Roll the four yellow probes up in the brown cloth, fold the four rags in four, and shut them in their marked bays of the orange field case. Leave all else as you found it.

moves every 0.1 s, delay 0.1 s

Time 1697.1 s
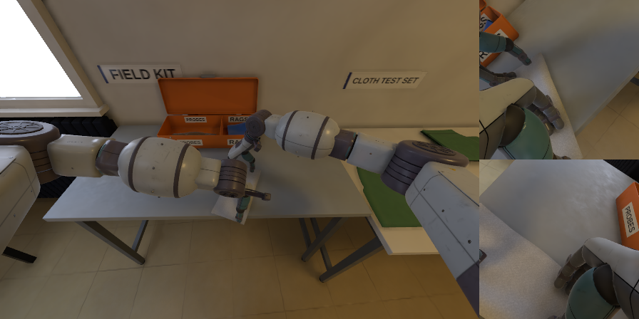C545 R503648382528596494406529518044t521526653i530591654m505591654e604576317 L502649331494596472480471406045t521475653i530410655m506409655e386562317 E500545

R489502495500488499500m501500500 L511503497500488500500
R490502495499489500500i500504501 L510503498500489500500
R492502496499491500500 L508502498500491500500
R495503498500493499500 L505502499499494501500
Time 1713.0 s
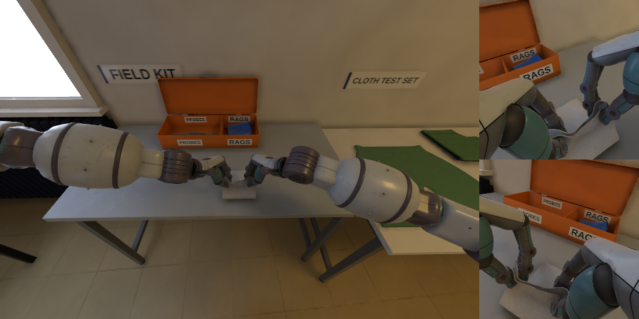C545 R509634354463593492478500598000t522550652i530569654m506569653e639592279 L486635354536593492480500402000t522450652i530431654m506433652e361537299 E500545

R502503516488500500500 L500503516488500500500e514487512
R501502517489500500500 L500502516488500500500e513493511
R501502517489500500500 L500502516488500500500e513496511
R501504516488501499500 L500504515488500500500e514497512
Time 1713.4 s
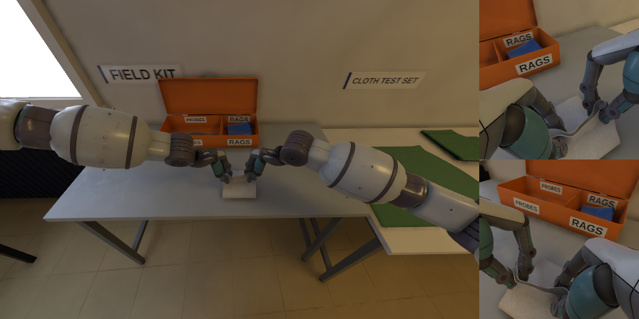C545 R509635360463590476478517596000t522550652i530569654m506569653e634590286 L486636360537590477480484403000t522450652i530431654m506433652e366531304 E500545

R501503516488501499500 L500503516488500500500e513503511
R502503517489500500500 L500503516488500500500e510511509
R501505515488500500500 L500505515488500500500e510515509
R501506515488500500500 L500506514488500500500
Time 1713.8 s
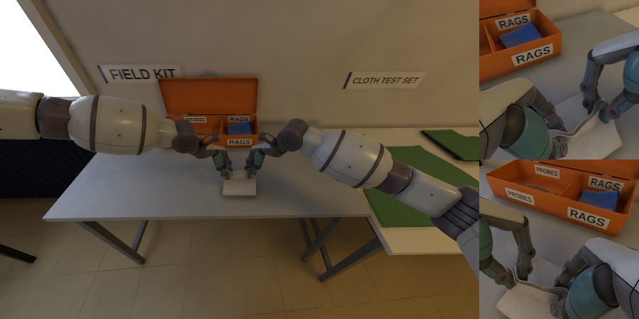C545 R509636366463585461478533592000t522550652i530569654m506569653e629589293 L486637366537585462480467408000t522450652i530431654m506433652e371532309 E500545

R500506515489500500500 L500506514488500500500
R502508514489500500500 L500508513488500500500
R501508514488500499500 L500508514489500500500
R501509514488500499500 L501509515489500500500
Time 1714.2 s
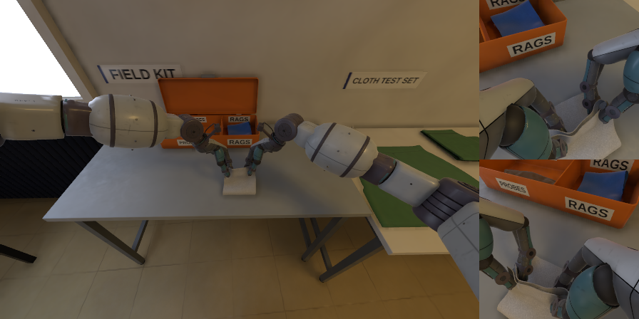C545 R510638371463577447478548585000t522550652i530569654m506569653e622590299 L486639371537577448480452415000t522450652i530431654m506433652e376538313 E500545

R501510515489500500500 L500511515489500500500
R501511514490500500500 L500511514489500500500
R501511513492500499500 L500509512491500500500
R501508509494500499500 L501508509494500500500
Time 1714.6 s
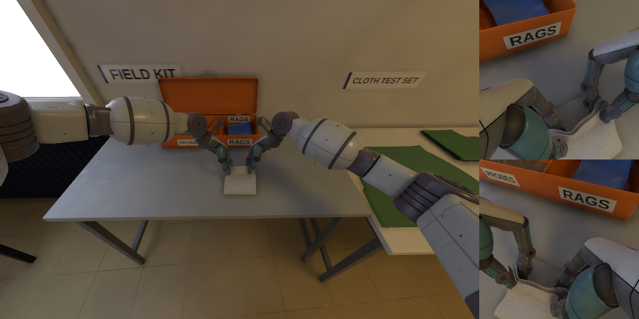C545 R510642376463567435478561576000t523550652i530569654m506569653e614590304 L487643376537567436480439423000t522450652i530431654m506433652e383546317 E500545

R501506506496500500500 L500505506496500500500e510505505
L500503503e506501503
R500501501
R500500500
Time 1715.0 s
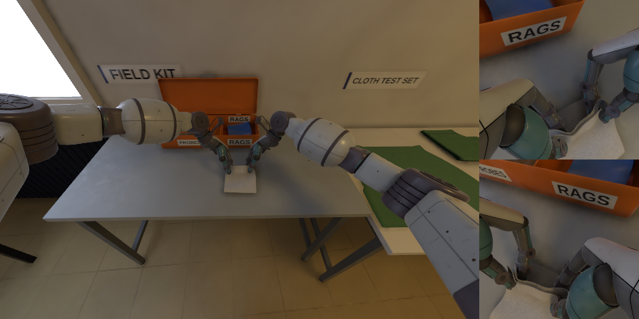C545 R510644379463563431478566572000t522550652i530569654m506569653e609591307 L487645379537563432480434428000t522450652i530431654m506433652e388549320 E500545

hold
hold
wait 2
R500500501 L499500501
hold
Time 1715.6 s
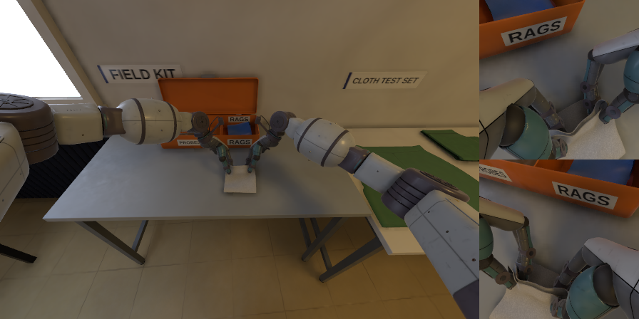C545 R510644379464563431478566572000t522550652i530569654m506569653e609591307 L487645379537563432480434428000t522450652i530431654m506433652e388549320 E500545

R500501501 L500501501
hold
L500500501
hold
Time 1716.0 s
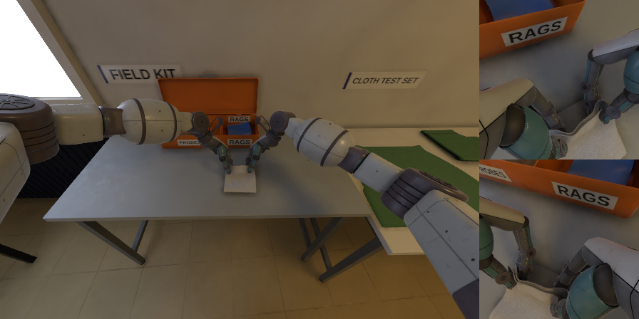C545 R510645379464563431478566572000t522550652i530569654m506569653e609591307 L487646379537563432480434428000t522450652i530431654m506433652e388549320 E500545

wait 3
Rt501512496i499491497m500497499 Lt501488496i499509497m500501500
R501499500t499500500i499499500m500502501 Lt500500499i500501500m500497501
Rt499492501i500505501m500506501 L500499500t500509502i500495501m500492502
Rt499491502i500506501m500506501 Lt500510502i500494501m500492502
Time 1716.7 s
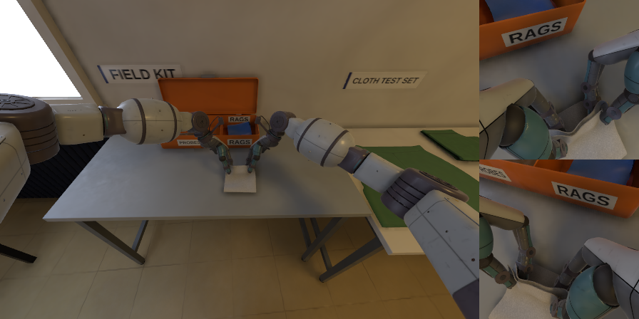C545 R510644379464563431478566572001t522548652i530570654m506570654e609591307 L487646380537563432480434428000t522451652i530431654m506431653e388549320 E500545

Rt499492501 Lm500495501
Rt500497500i500502500m500501500 Lt500503500i500498500m500499500
hold
Rt500499500i500501500m500501500 Lt500501500i500499500m500499500
R500499500t500497500i500503500m500503500 L500499500t500503500i500497500m500497500
hold
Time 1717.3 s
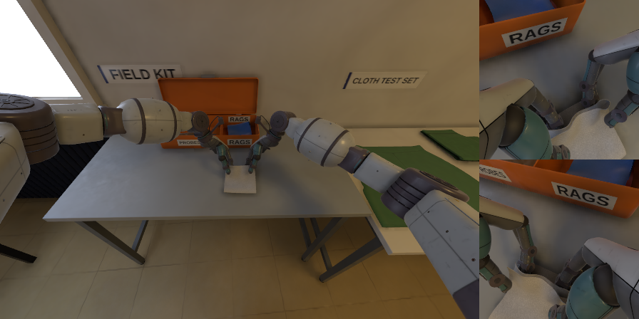C545 R510644379464563431478566572014t521540653i530576655m506575655e609591307 L487645380537563432480434428014t522459653i530425655m506425655e388549320 E500545

hold
Rt500498500i500502500m500502500 Lt500501500i500499500m500499500
R500499501t500497500i500503500m500503500 Lt500503500i500497500m500497500
Rm500503500 L500499500i500497500
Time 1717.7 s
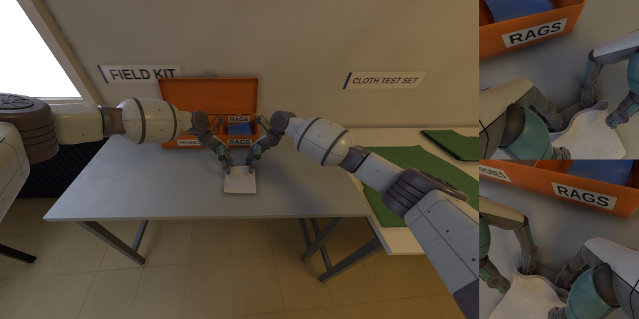C545 R510644379464563431478566572021t521537653i530579655m506579655e609591307 L487645380537563432480434428020t522462653i530422655m506422655e388549320 E500545

hold
hold
hold
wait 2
R500500501 L500500502
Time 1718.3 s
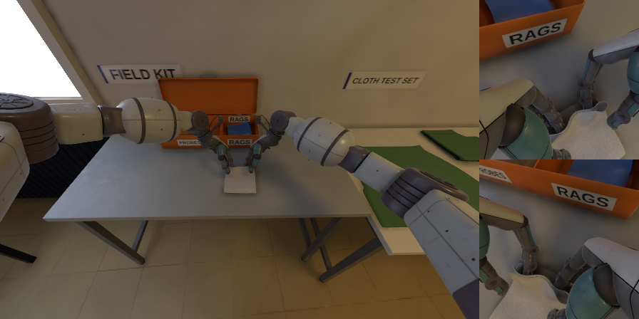C545 R510644380464563431478566572026t521535653i530581655m506581655e609591307 L487645380537563432480434428025t521465653i530419655m506419655e388549320 E500545

R500499503 L499500504t500501500m500499500
R500498506 L499499506
R501498509t500499500i500501500m500501500 L499498508i500499500
R501497511 L499497511
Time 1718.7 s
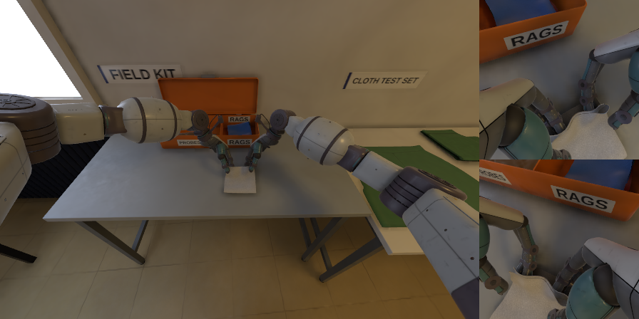C545 R510643381464563431478566572026t521535653i530581655m506581655e608591308 L487644381537563432480434428026t521466653i530419655m506418655e388549320 E500545

R501496512e494493507 L499496512m500499500
R501496512 L499495513
R501495512 L499495513
R502495512 L498495513
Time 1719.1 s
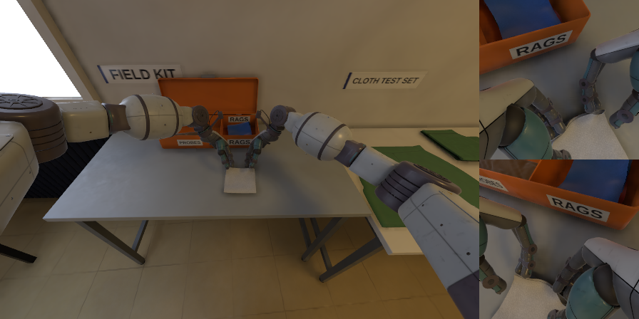C545 R511642386464563431478566572027t521534653i530582655m506582655e606588311 L486643386537563432480434428027t521466653i530418655m506418655e391550321 E500545

R502494512t501499500i500501500m500501500 L498495512t500501500i500499500e507497504
R502494512 L498494512
R501494512t500499500 L499494511
R502493512 L498493512
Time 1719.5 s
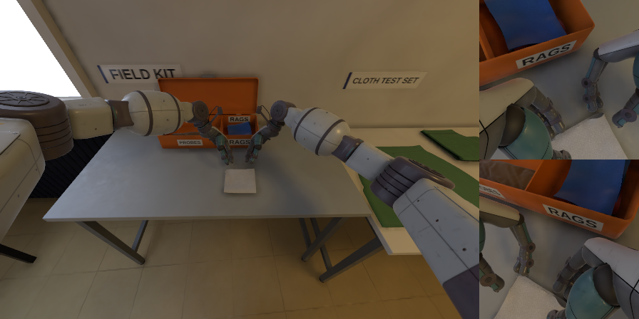C545 R512639391464563431478566572029t522534653i530583655m506583655e603587313 L485640391537563432480434428028t521466653i530417655m506417655e394549323 E500545

R502493511 L498493511t500501500m500499500
R502494510 L498494510
R501495508 L499494509
R501497506 L499496507
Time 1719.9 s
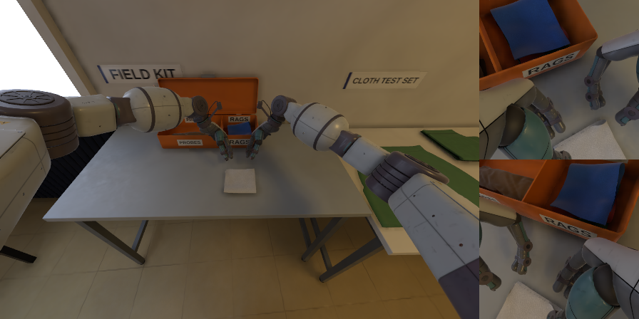C545 R512637395464563431478566572029t521533653i530583655m506583655e600585315 L484638396537563432480434428030t521467653i530417655m506417655e396549324 E500545

R501497504 L500497504
L499499502
hold
R499500500
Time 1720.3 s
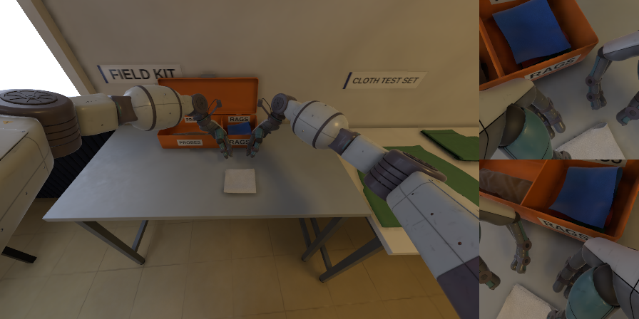C545 R512636396464563431478566572029t521533653i530583655m506583655e599584316 L484637397537563432480434428030t521467653i530417655m506417655e397549324 E500545

hold
Rt500499500i500501500 Li500499500
R500500499501500499500 L498498498502500500500
R499499497502499499500t500498500i500501500m500501500 L495495495505500500500t500501500i500499500m500499500
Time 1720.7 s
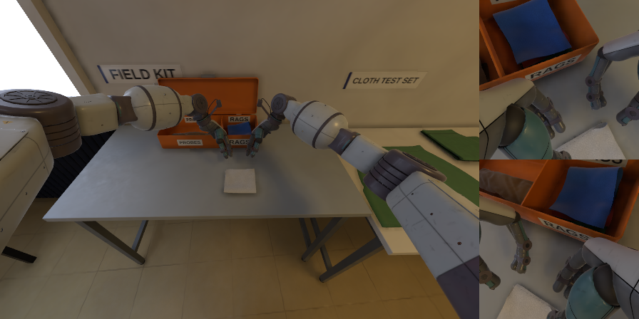C545 R512636397464563431478566572030t521533653i530583655m506583655e598584316 L484637397537563432480434428030t521467653i530417655m506417655e397549324 E500545

R498498494503498498500t500499500 L491491491509500500500i500499500
R497497491503497498500t500498500i500502500m500502500 L488489486512500500500t500502500i500499500m500499500e468479484
R497496489504496497500 L485486483516500500500i500498500m500499500
R497496488505495497500m500502500 L483483481518500500500i500499500
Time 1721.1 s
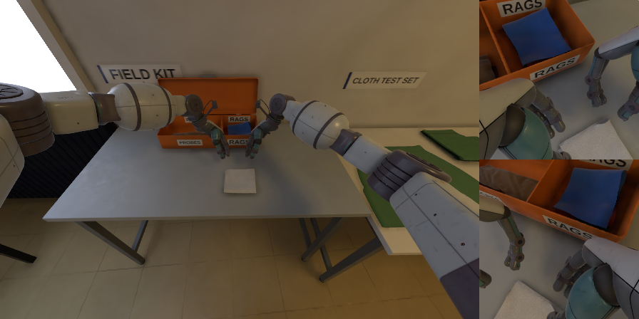C545 R512635394469567433477563574034t521531653i530585655m506585655e601583315 L480633393537574444480447417033t521469653i530415655m506415655e384541318 E500545

R497497487506495496500t500499500i500501500m500502500 L482484479519500500500t501502500i500498500m500498500
R496497486506495496500t500498500i500501500 L482483478519500500500i500499500
R496496487506495497500i500502500m500502500e510494498 L482484478519500500500t500503500i500498500m500497500e464477469
R497496487506495497500 L484486478519500500500t500501500i500499500m500499500e468479470
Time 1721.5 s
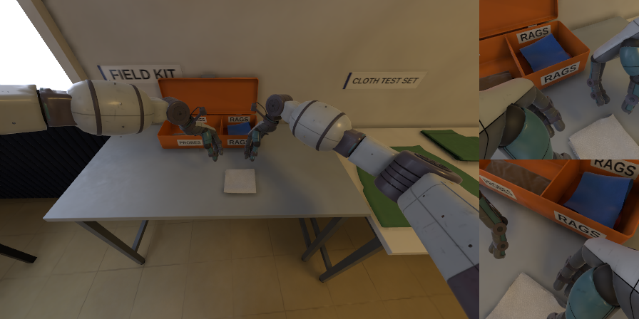C545 R511634389476574437476558578036t521530653i530586655m506587655e604583314 L473627386536586463480469407037t522471653i530414655m506413655e371534309 E500545

R497496488505495497500t500498500i500502500m500502500 L489492474518501501500t500502500i500498500m500498500
R496497487505495496500 L494498470517503503500t500501500i500499500m500499500
R497497488505495496500t501497500i500502500m500502500 L498504466517504504500i500499500e472520472
R497497488506495497500t501498500m500501500 L500507465518504504500t500501500i500499500m500499500e473535471
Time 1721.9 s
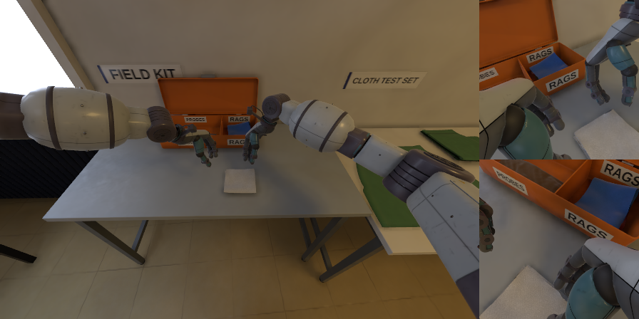C545 R510633384484580442473553580040t521528653i530589655m506589655e607581313 L469624376533593486478493403040t521472653i530412655m506411655e359528297 E500545

R496497487506495497500t500498500i500502500m500502500 L500510463518503504500
R496496487506494496500 L500509464519503505500t500501500
R496497487505495496500t500498501i500502500m500502500 L501510463519504505500t500501500i500499500
R496497487505495497500 L501510464518504505500t500501500m500499500
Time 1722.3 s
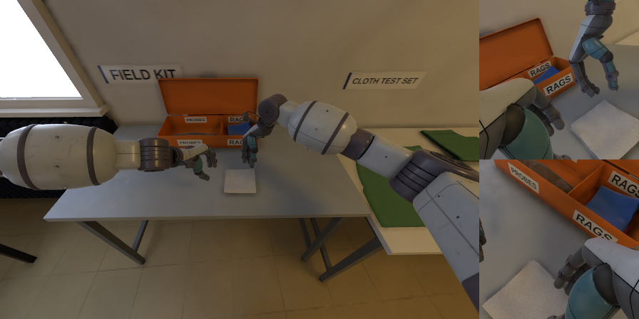C545 R509632379493585448469547583045t521526653i530591655m505591655e610580312 L469629362527596509473516405042t521473653i530411655m506411655e349543285 E500545

R496498486506495497500t500497500i500502500m500502500 L500510464518503505500t500501500e488528477
R495499485506495496500t500500499i499500500m501500500 L500511463519503505500t500501500i500499500e489527478
R494501484505496496500t500497500i500503500m500503500 L501512462519503504500t500501500e491529478
R493503483505497496500t500499500i500501500m500501500 L502514462518503503500e493531478
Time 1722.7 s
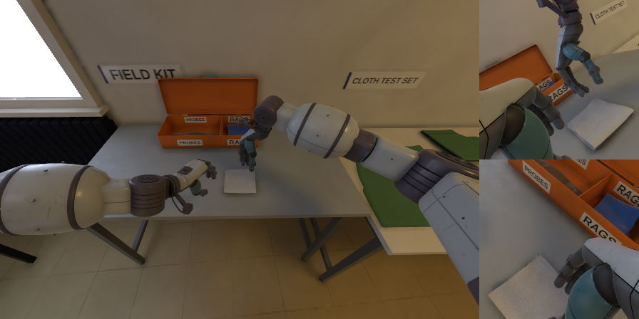C545 R507632374500590456466542584048t521524653i530592655m506592655e612578311 L469632348522592532467538414044t521474653i530410655m506410655e343554275 E500545

R493505482505497496500t500497500i500503500m500503500 L504516462517502499500e496533479
R492506482505497496500t500499500i500501500m500501500 L506520462516501496500e499536480
R492507482505498496500t500497500i500503500m500503500 L508523462516500494500e502539483
R492505484505498496500t500499500i500501500m500501500 L509522463516499494500t500501500m500499499e506539487
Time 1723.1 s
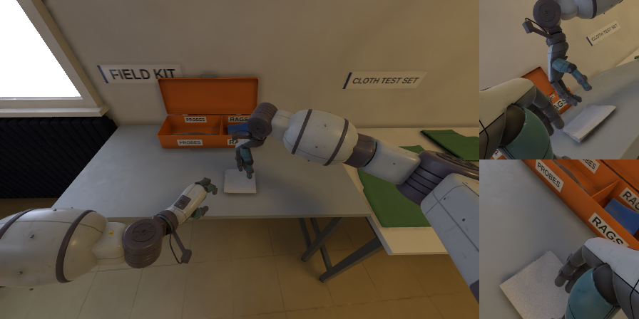C545 R505634367507592463465537586053t521521653i530595655m506595655e613579310 L471637333525581552466558426044t521474653i530409655m506410655e341567267 E500545

R493509484504498497500t500497500i500503500m500502500 L510525465516498493500t500503500i500497499m500497499e511542492
R494510486504498497500i500502500 L512526470517497493500t500501500i500499500m500499500e517546497
R496514489 L513528476517495493500t500504500i500496500m500496500e523551502
R498516494501499499500 L515528481517494494500t500502500i500499500m500498500e529553505
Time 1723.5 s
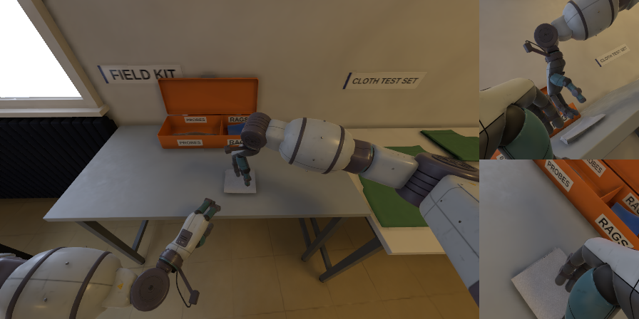C545 R502638361512594469465533588059t521518653i530598655m506597655e613581310 L477646319531562572476579443049t521477653i530407655m506407654e347588263 E500545

R499517497 L515528488515495495500t500505500i500496500m500495500e531549506
R500513500 L516526494513496496500t501501500i500499500m500499500e530541506
R500511500 L513521499510498497500t501504500i500496500m500497500e524530506
R500507500 L510515501507499498500t500506500i500494500m500494500e518520505
